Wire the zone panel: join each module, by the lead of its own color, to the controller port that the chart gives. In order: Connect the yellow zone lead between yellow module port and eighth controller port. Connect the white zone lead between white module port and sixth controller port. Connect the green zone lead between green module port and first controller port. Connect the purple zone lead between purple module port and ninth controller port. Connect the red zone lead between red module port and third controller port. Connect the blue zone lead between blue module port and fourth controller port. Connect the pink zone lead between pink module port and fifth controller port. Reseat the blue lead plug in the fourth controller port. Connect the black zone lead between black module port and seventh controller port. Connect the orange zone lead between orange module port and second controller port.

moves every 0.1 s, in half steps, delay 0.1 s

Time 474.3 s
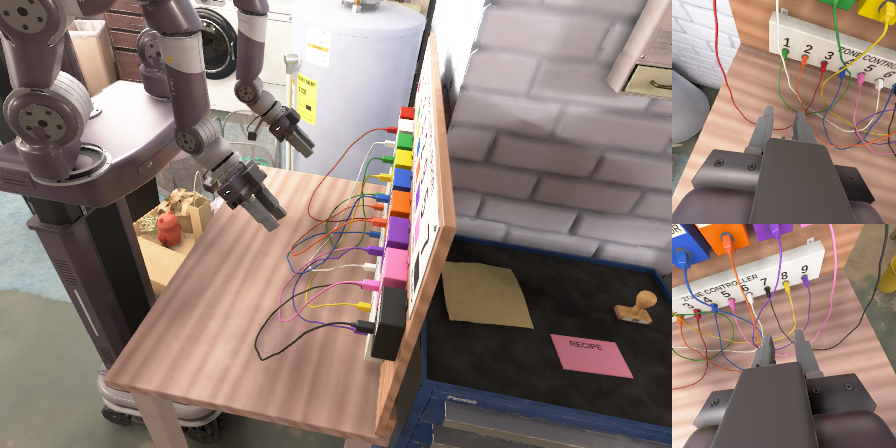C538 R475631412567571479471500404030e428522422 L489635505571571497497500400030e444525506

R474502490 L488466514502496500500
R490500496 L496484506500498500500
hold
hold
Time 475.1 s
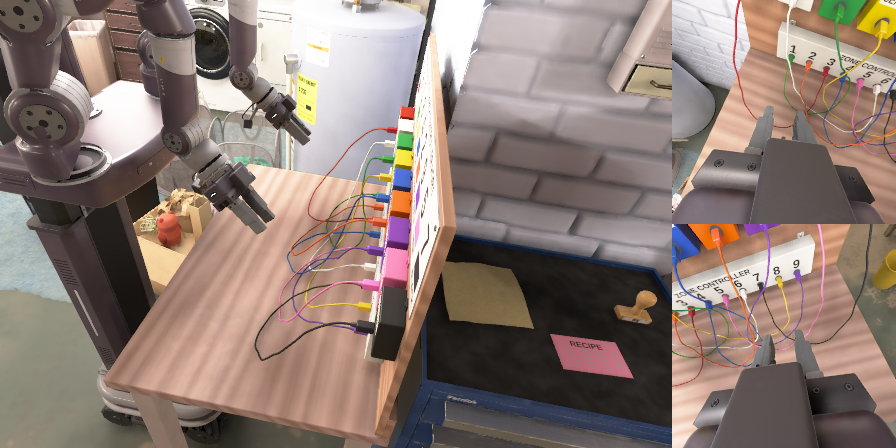C538 R472631411567571478469500405030e427522422 L487631507571571499499500400030e440521506

hold
hold
hold
hold
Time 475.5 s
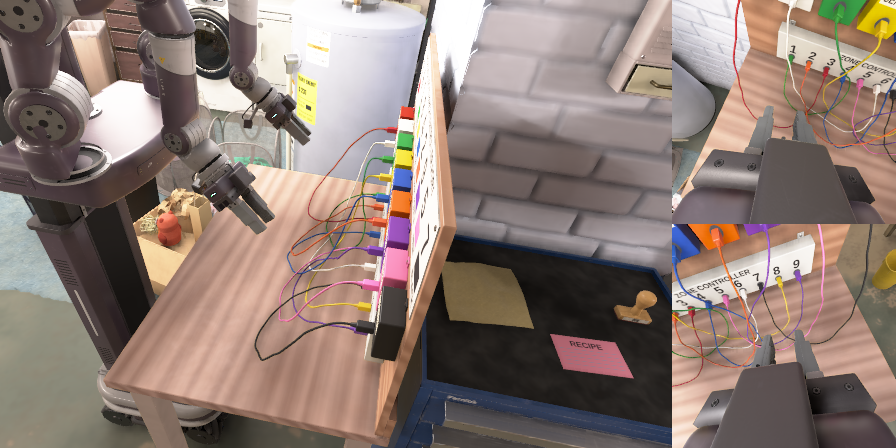C538 R472631411567571478469500405030e427522422 L487631507571571499499500400030e440521506

done
